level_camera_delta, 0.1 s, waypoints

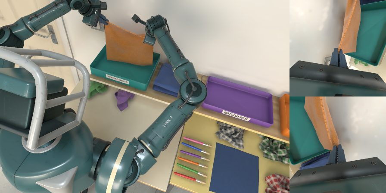R 65 601 818, -4 73 68, 25 -65 71, 4. L -149 582 879, 45 75 48, -25 63 -74, 3. Base. Camera 1167, 5 80 60, 100 -7 0

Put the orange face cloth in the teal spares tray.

R490510460491500503498 L490510470492500503497 B500500500
